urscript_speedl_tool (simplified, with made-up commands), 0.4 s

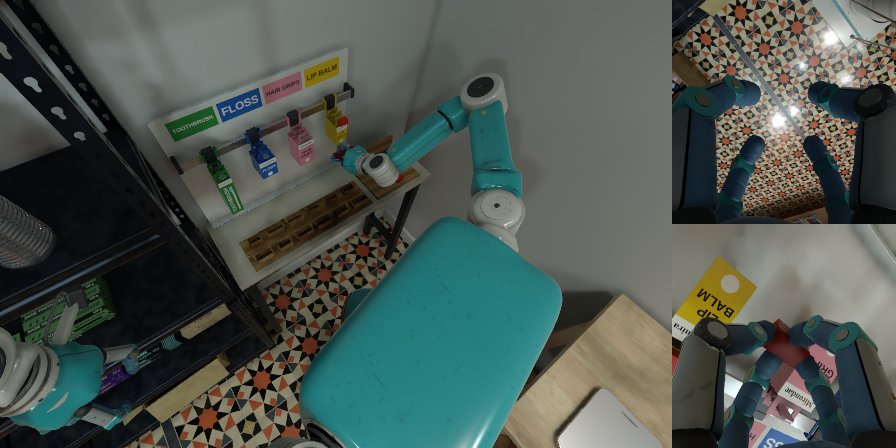R 24 740 705, -52 48 71, -82 -5 -57, 22, tips 0 -17 122, 13 0 121, 0 19 122, -11 0 119. L -289 460 26, -1 100 0, 66 0 75, 48, tips 0 31 123, 30 0 124, 0 -30 124, -30 0 124. Base. Camera 976, 1 86 52, 100 -1 0

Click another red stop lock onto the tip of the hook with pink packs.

right: speedl(in_tool([-0.097, 0.140, -0.033, -0.04, -0.70, -0.04]), a=5)
right: rq_move(239)
right: set_thumb([0.000, 0.000, 0.000])
right: set_index([0.000, 0.000, 0.002])
right: set_middle([0.000, 0.000, 0.000])
right: set_ring([0.000, 0.000, 0.003])
left: speedl(in_tool([0.000, 0.000, 0.000, 0.00, 0.00, 0.00]), a=5)
left: rq_move(158)
left: set_thumb([0.000, 0.000, 0.000])
left: set_index([0.000, 0.000, 0.000])
left: set_middle([0.000, 0.000, 0.000])
left: set_ring([0.000, 0.000, 0.000])
set_base([0.000, 0.000, 0.000])
